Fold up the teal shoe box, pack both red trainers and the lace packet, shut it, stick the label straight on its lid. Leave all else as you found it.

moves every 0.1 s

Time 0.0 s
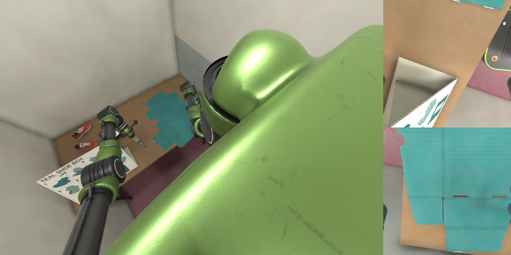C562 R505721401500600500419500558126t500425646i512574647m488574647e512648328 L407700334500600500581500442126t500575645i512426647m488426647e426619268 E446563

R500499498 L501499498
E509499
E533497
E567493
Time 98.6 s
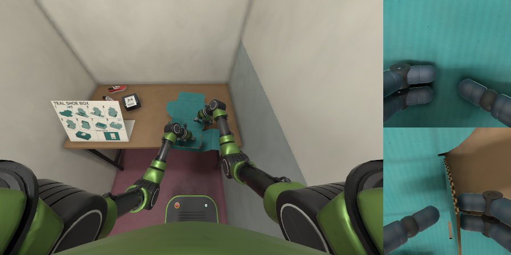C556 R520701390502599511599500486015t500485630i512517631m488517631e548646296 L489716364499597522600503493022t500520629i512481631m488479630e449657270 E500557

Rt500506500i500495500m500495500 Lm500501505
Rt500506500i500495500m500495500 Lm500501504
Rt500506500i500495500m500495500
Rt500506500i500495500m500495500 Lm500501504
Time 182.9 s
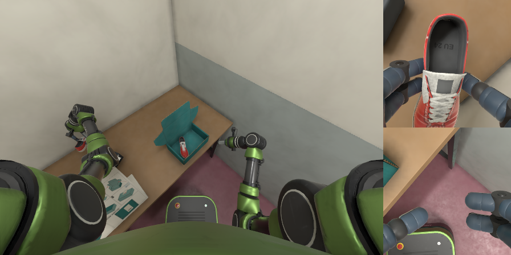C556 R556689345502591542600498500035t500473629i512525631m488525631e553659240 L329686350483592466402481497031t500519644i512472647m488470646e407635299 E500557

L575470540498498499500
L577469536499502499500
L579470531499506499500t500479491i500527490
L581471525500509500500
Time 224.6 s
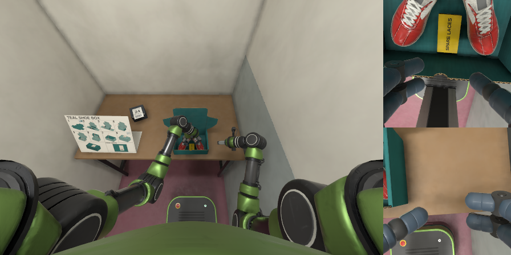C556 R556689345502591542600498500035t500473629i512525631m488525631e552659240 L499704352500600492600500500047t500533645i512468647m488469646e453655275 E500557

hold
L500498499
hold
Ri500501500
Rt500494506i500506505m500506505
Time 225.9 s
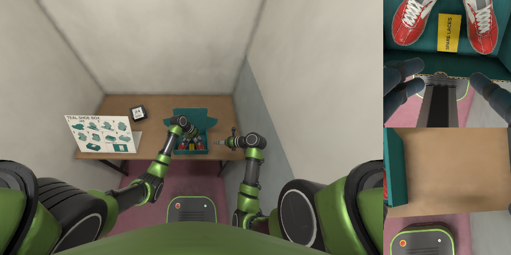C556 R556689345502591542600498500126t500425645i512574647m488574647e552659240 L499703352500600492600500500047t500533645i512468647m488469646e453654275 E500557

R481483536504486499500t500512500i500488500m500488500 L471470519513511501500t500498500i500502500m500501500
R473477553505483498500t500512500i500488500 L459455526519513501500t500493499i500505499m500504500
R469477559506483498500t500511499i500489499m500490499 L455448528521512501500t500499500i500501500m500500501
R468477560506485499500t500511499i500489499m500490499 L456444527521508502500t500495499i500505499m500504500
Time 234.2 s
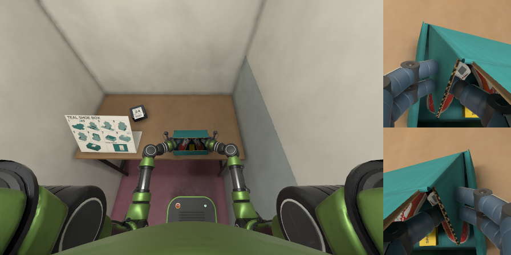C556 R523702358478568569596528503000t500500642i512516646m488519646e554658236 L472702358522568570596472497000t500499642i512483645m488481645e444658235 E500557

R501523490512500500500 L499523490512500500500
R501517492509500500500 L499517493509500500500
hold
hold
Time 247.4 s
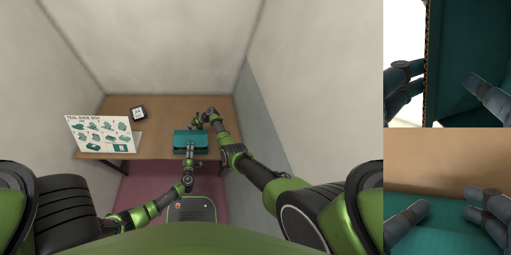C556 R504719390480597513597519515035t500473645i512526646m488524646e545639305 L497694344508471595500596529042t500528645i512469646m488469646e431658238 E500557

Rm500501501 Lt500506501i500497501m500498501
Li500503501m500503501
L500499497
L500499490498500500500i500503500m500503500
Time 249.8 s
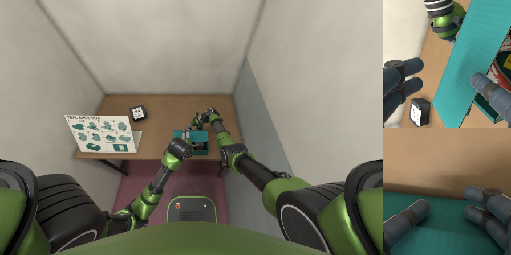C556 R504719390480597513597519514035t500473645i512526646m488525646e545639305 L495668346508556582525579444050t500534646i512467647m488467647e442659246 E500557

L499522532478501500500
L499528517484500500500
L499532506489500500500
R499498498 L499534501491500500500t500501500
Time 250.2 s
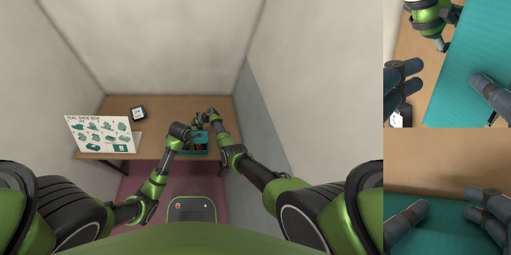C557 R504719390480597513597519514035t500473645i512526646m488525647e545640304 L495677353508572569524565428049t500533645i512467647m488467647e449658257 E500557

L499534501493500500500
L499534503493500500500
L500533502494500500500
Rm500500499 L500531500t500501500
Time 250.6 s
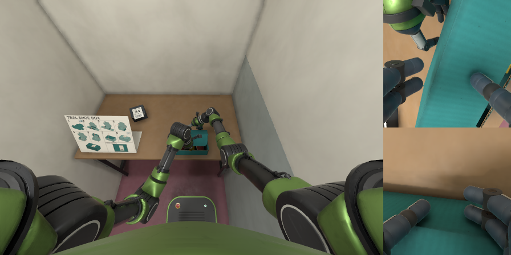C556 R504719390480597513597519514035t500473645i512526646m488525647e545639305 L495687354508578563524559423050t500534645i512467647m488467647e449658259 E500557

L500529498498500500500
L500527496
L500526496502500500500
L500525496505500500500
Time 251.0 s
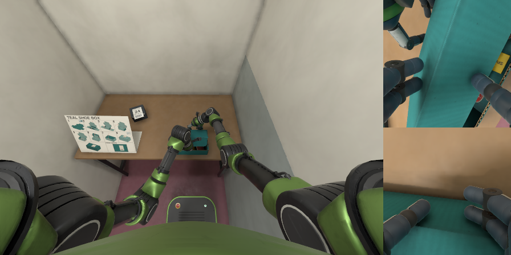C556 R504719390480597513597519514035t500473645i512526646m488525646e545639305 L495696354508579561524558422051t500535645i512467647m488466647e448658258 E500557

L500524494507500500500m500501500
L500522493508500500500t500500501
L500520490507500500500
L500518489
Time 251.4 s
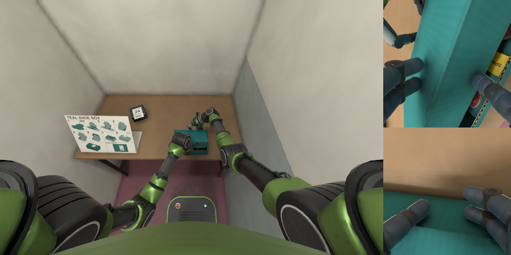C556 R504719390480597513597519514035t500473645i512526646m488525646e545639305 L495703352508575566524563426052t500535646i512467647m488466647e446659252 E500557

L500513492503500500500m500502500
Rm500500501 Lt500498500
L500503498i500501499m500502499
Lt500495499i500504499m500505499
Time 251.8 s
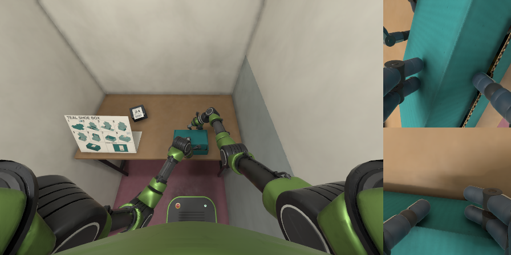C556 R504719390480597513597519514036t500473645i512526646m488526647e545639305 L495706350508573568524565428053t500536646i512467647m488464647e444659249 E500557

Lt500493498i500505499m500506499
hold
L500500498m500507499
L499501493t500496500m500506500
L499503487499500500500
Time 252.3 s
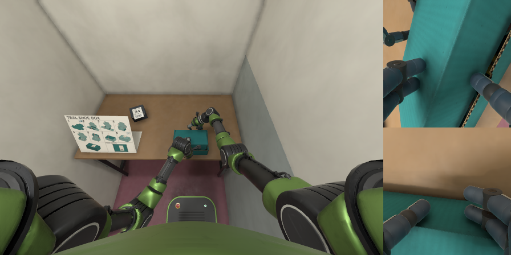C556 R504719390480597513597519514035t500473645i512526646m488526647e545639304 L495706350508573568524565428049t500533645i512470646m488464647e444659249 E500557

L499510483t500498500i500502500m500505499
Rm500499499 L499518482i500501500
L499525485m500504499
L500528489t500503501i500496501m500503500
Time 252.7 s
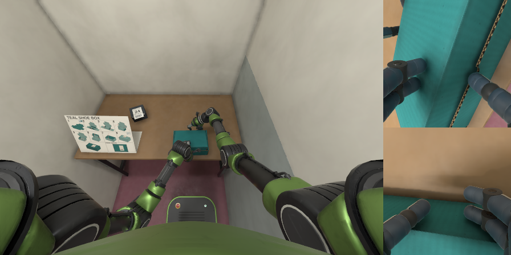C556 R504719390480597513597519514035t500473645i512526646m488525646e545640304 L495710345508573567524564427047t500531645i512470646m488465646e442659246 E500557

Rm500501500 L500525493i500495501
L500521496m500504500
L500513498t500501500i500499500m500505500
Lm500506500
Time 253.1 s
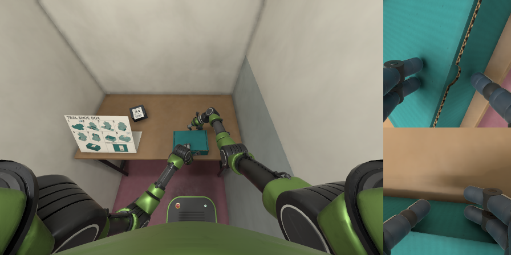C556 R504719390480597513597519514035t500473645i512526646m488525646e545639304 L495717344508573567524564427052t500534646i512466647m488464647e442659245 E500557

hold
Lm500506500
Lm500507499
hold
R500496499t500503500i500497500m500497500 L500499499t500504500i500496500m500503499
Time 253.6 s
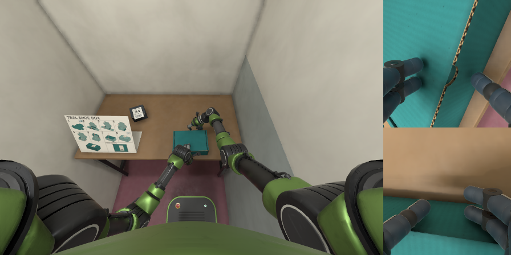C556 R504719390480597513597519514035t500473645i512526646m488525646e545640304 L495718343508573567524564427051t500534646i512467647m488465647e442659245 E500557

R500482502t500505499i500497499 L500491496t500505500i500495500m500501499
R500466504t500502500i500498500m500498500 L500482493m500500499
R500452507t500505499i500496499m500496499 L500470488m500498500
R500448507t500499500i500501500m500501500 L500462483m500496500
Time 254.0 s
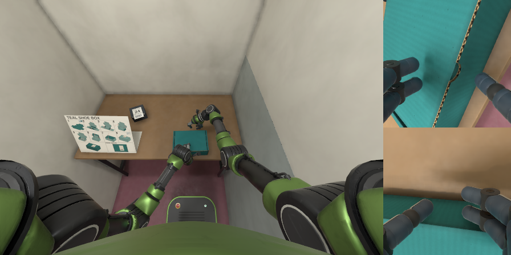C556 R504712391480597513597519514029t500477645i512523646m488523646e545641303 L495714342508574567524564427057t500539646i512462647m488466646e441659243 E500557

R500460505t500499501i500500501m500500501 L500457478
Rt500498501i500501501m500501501 L500456477m500497500
L500467482
L500480489
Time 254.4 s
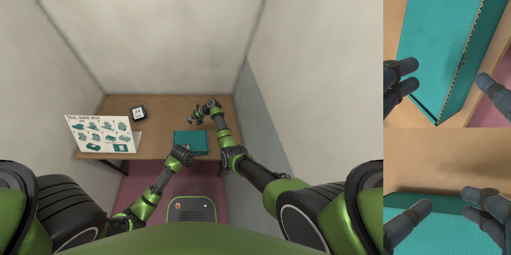C556 R504702393480597513597518514030t500476646i512523647m488523647e546641303 L495701336508574567524564427059t500539646i512462647m488462646e438659240 E500557

hold
R500499499 L500497498
hold
hold
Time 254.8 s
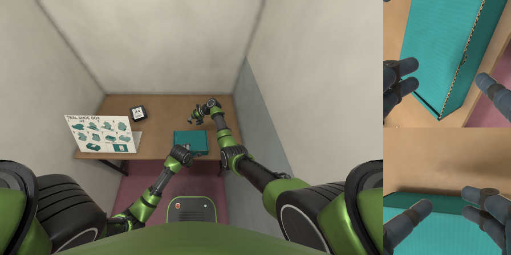C556 R504702393480597513597519514030t500476646i512523647m488523647e545641303 L495699335508574567524564427060t500539646i512462647m488462646e438658239 E500557

B500500495
B501501481
B502501463
B503502450
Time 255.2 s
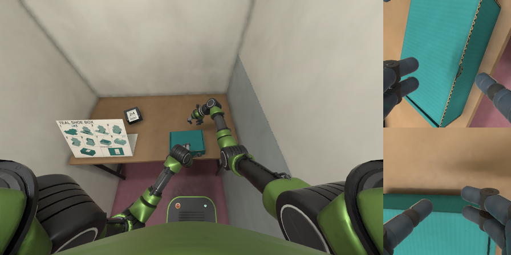C556 R504702393480597513597518514030t500476646i512523647m488523647e545641304 L495699335508573567524564427060t500539646i512462647m488462646e438658238 E500557

B503501449
B503501459
B502500478
hold
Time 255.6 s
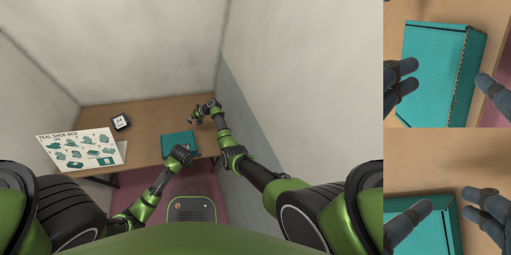C557 R504702393479597513597519514030t500476646i512523647m488523647e545641303 L494699335508574567524564427060t500539646i512462647m488462646e437658239 E500557

hold
L476500507504496501500t500497500i500503500m500502500 B500500500
L454501517508492503500t500489500i500511500m500511500
L435502525511488505500t500488500i500512500m500512500
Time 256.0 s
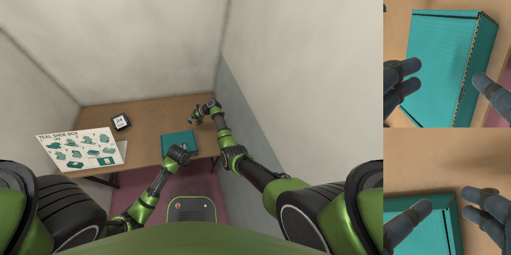C556 R504702393480597513597519514030t500476646i512523647m488523647e546641303 L487700338504571571526567431049t500533646i512467647m488467646e437658237 E500557

L427501528512486506500t500488500i500512500m500512500
L425499529513485507500t500489500i500511500m500511500
L424497529513484508500t500492498i500506498m500505499
L424495529513484509500t500497500i500503500m500502500
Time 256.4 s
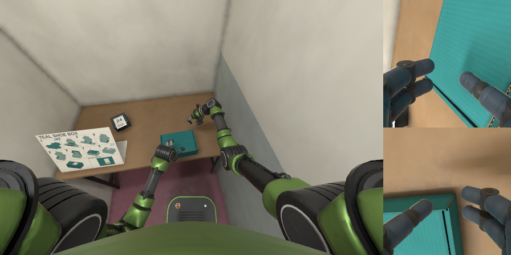C556 R504702393480597513597519514030t500476646i512523647m488523647e546641303 L464699347488561578531577445025t500521645i512479646m488478646e438657232 E500557

L424494530512484509500t500495498i500504499m500503499
L424494531512483509500t500487496i500510498m500510498
L424495531511483510500t500499500i500501500m500501500
L424496531511483510500t500494498i500506498m500505499
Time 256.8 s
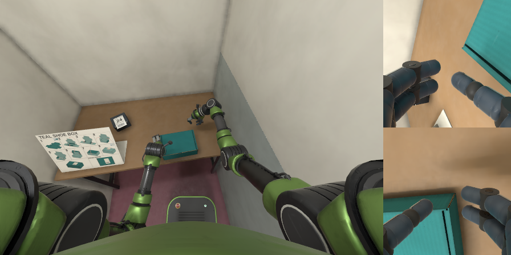C556 R504702393480597513597519514030t500476646i512523647m488523647e546641303 L440698357469549581532586460014t500514643i512484645m488483645e441658232 E500557

L424499531510484511500t500507503i500496502m500497502
L424502532510485511500t500505502i500497501
L425506532510485512500m500498501
L425511532510486512500
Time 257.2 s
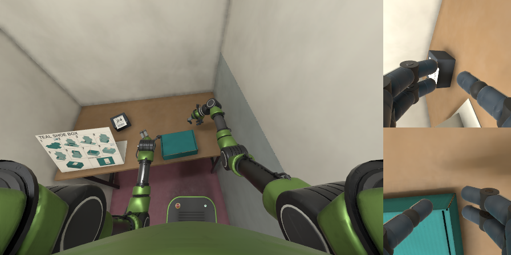C556 R504702393480597513597519514030t500476646i512523647m488523647e546641303 L417699367452536580527593474021t500519645i512481646m488481647e444659240 E500557

L426516532509487512500
L427521531509488511500
L428524530508489511500
L431527529507490511500
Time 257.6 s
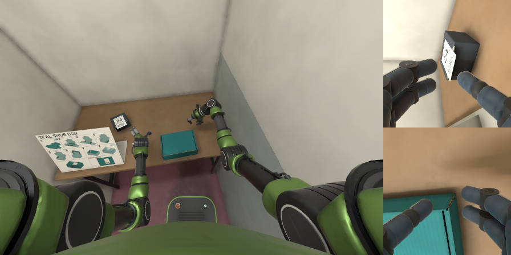C556 R504702393480597513597518514030t500476646i512523647m488523647e546641303 L394705377438523575518597485021t500520645i512481646m488481646e443659252 E500557

L435528527507491511500
L441529525506492510500
L448527522505493509500
L463519515
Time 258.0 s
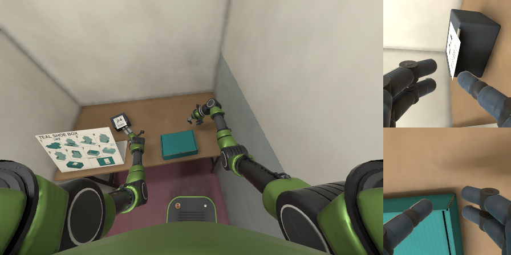C557 R504702393480597513597518514030t500476646i512523647m488523647e546641303 L375714384430511571508599493021t500520645i512481646m488481646e438657268 E500557

L480510509502498503500
hold
hold
hold
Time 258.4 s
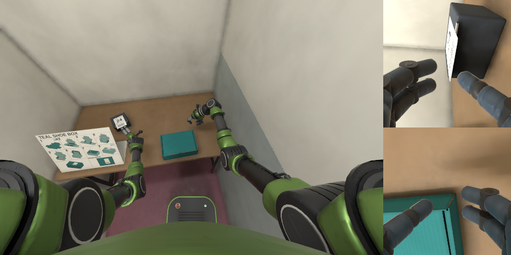C557 R504702393480597513597518514030t500476646i512523647m488523647e546641302 L372716386429509570506600494021t500520645i512481646m488481646e435655274 E500557

hold
hold
hold
hold
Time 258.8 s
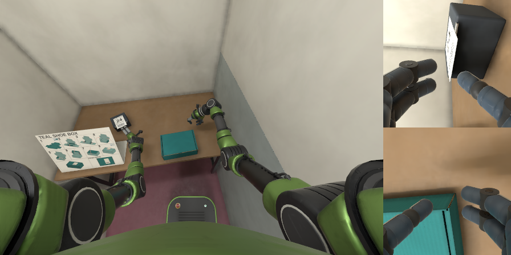C557 R504702393480597513597518514030t500476646i512523647m488523647e546641303 L372716386429509570506600494021t500520645i512481646m488481646e435655274 E500557

L500498500
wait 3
L494504506
L487508513
L481509518
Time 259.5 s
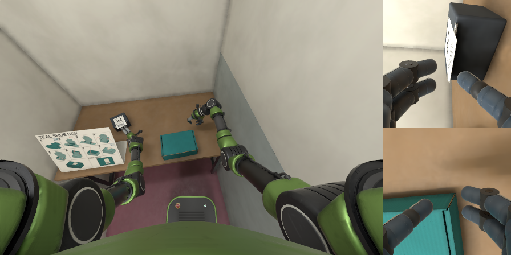C556 R504702393480597513597518514030t500476646i512523647m488523647e546641303 L370716388429508570506600494021t500520645i512481646m488481646e433654277 E500557

L480507518
L481503518
L483500516
L488498511
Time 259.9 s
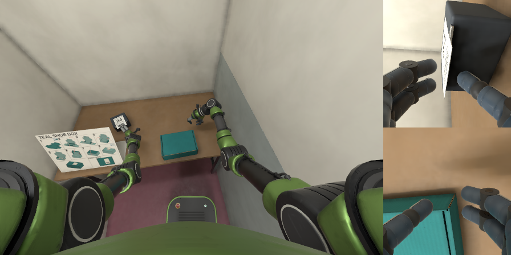C557 R504702393480597513597518514030t500476646i512523647m488523647e546641302 L365719393429508570506600494021t500520645i512481646m488481646e429649288 E500557

hold
hold
L500498500
hold
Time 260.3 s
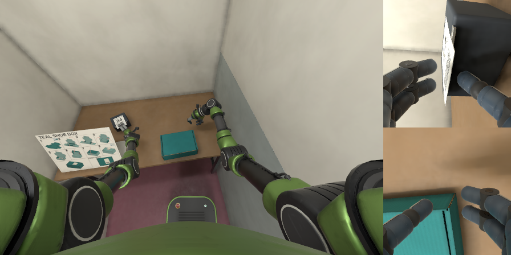C557 R504702393480597513597518514030t500476646i512523647m488523647e546641302 L362719395429509570506600494021t500520645i512481646m488481646e427647291 E500557

R501499499
Lt500496500i500504500m500504500
Lt500495500i500505500m500505500
Lt500495500
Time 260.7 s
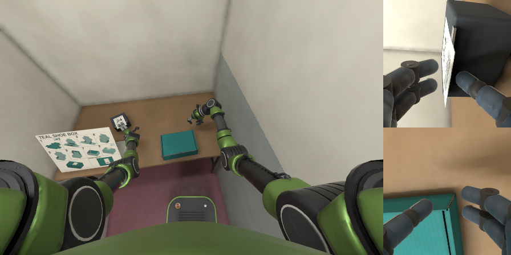C557 R504702393480597513597518514030t500476646i512523647m488523647e546641302 L362719396429509570506600494016t500517646i512483647m488484647e427647291 E500557

Lt500495500i500505500m500505500
Lt500495500i500505500m500505500
Lt500495500i500505500m500505500
Lt500495500i500505500m500505500
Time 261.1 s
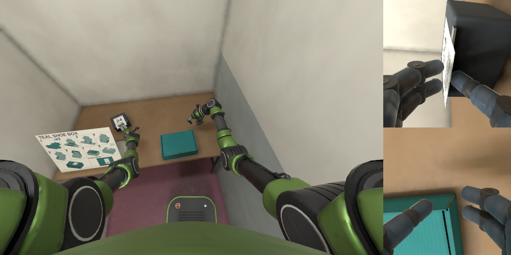C557 R504702393480597513597518514030t500476646i512523647m488523647e546641302 L362719396429509570506600494005t500511646i512489647m488489647e427647291 E500557

Lt500495500i500505500m500505500
Lt500495500i500505500m500505500
Lt500499500i500501500m500501500
Lt500490494i500508496m500508496
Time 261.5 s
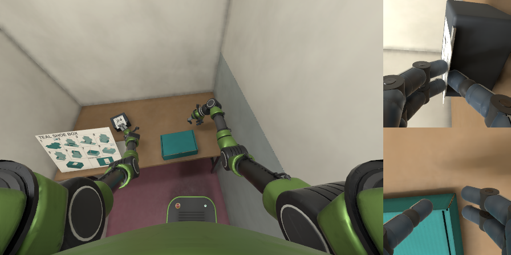C557 R504702393480597513597518514030t500476646i512523647m488523647e546641302 L362719396429509570506600494000t500508646i512492647m488492647e427647291 E500557

Lt500480488i500515492m500516492
Lt500473482i500520488m500521488
Lt500475484i500519490
Li500519490
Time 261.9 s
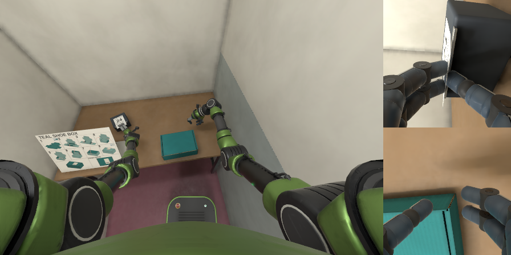C557 R504702393480597513597518514030t500476646i512523647m488523647e546641302 L362718396429509570506600494000t500506644i512494646m488494646e427646291 E500557

L502498497
L502492497
L502484497
L502473497
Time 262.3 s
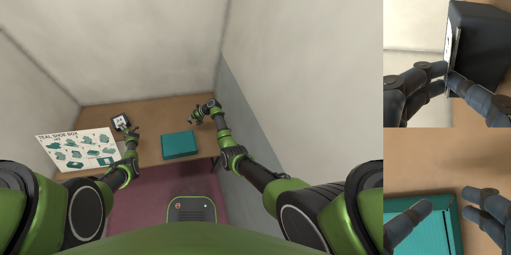C557 R504702393480597513597518514030t500476646i512523647m488523647e546641302 L362717396429509570506600494000t500505644i512494645m488494646e427647289 E500557

L502465497
L501457498
L501456499
L501467499
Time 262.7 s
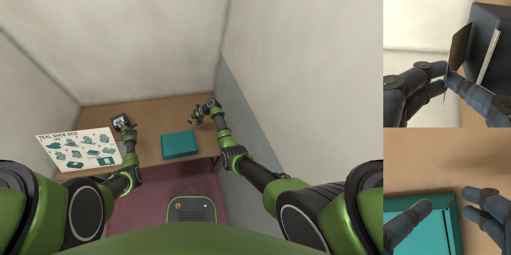C556 R504702393480597513597518514030t500476646i512523647m488523647e546641303 L362706396429509570507600494000t500505644i512494646m488494646e430651282 E500557

L501480499
hold
hold
hold
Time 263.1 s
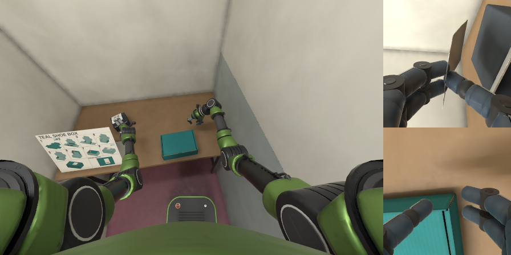C557 R504702393480597513597518514030t500476646i512523647m488523647e546641302 L362701395429509570507600494000t500505644i512494646m488494646e431652280 E500557

hold
hold
hold
hold
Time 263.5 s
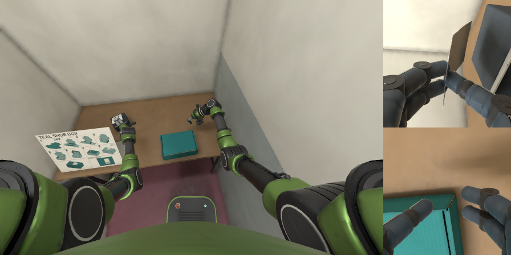C557 R504702393480597513597518514030t500476646i512523647m488523647e546641303 L362701395429509570506600494000t500505644i512494646m488494646e431652280 E500557

Lt500477487i500519490
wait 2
R486494490500498499500 L524496491499501500500
R471488481500497498500 L547493483499503499500
R459484473500496497500 L567490475498505499500
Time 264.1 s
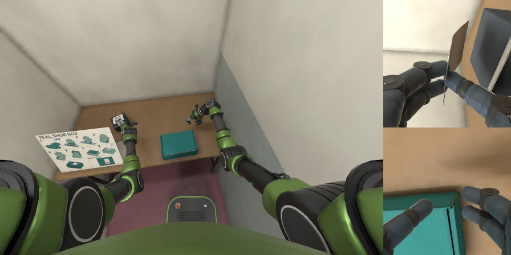C557 R501701391480597513597518515030t500476646i512523647m488523647e545641301 L367701394430510571507600493000t500505644i512494646m488494646e433654276 E500557

R456482471500496497500 L574487469498506499500
R457483471499495497500 L574485465498506500500
R460485474499496497500 L573485462498506500500
R472490482499497498500 L571485460498507500500
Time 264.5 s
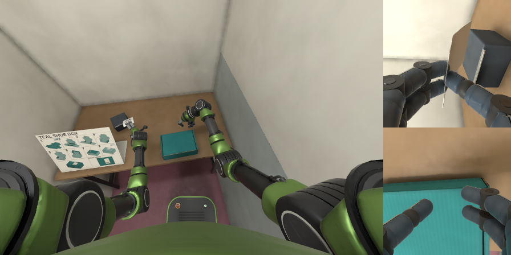C556 R487696383483598511597514520030t500476646i512523647m488523647e539644297 L390697384434512575507599490000t500505644i512494646m488494646e441658261 E500557

R484494489 L569485458498507500500
L568485455498508500500
L567484454498508500500
L567484453498508500500
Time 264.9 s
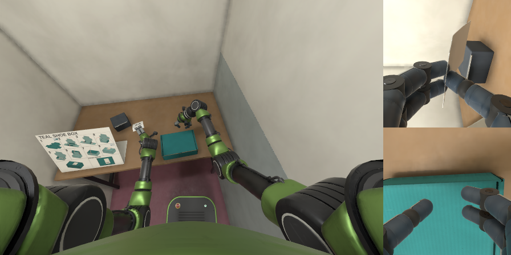C556 R483694380484598511597513521030t500476646i512523647m488523647e538644296 L411693371441515579507599487000t500505644i512494646m488494646e444659243 E500557

R501499499 L567485453498508500500
L567487453498508500500
L568488454498509500500
L570490457498509500500
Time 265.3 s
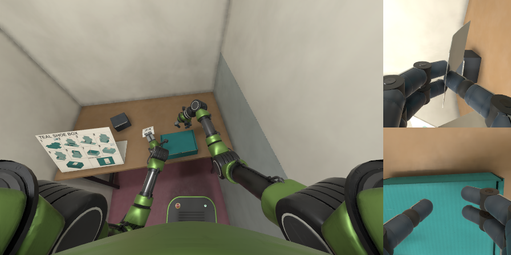C556 R483694380484598511597514521030t500476646i512523647m488523647e537644296 L432689357448517583506598484000t500505644i512494646m488494646e439657230 E500557

L572493461498509499500
L575498470497509499500
L576504479497508499500
L575511494496507498500
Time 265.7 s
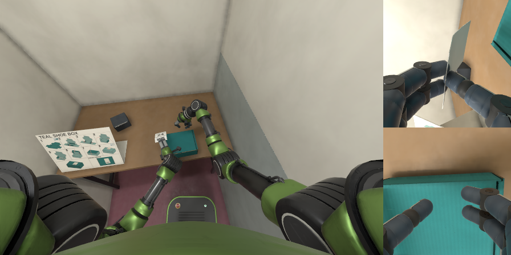C556 R483694381484598511597513521030t500476646i512523647m488523647e538644297 L454687347456520587505598480000t500505644i512494646m488494646e432656230 E500557

L571517507496506498500t500478487i500520489m500521489
L564521519497504498500
L554522524497503498500
L537516520
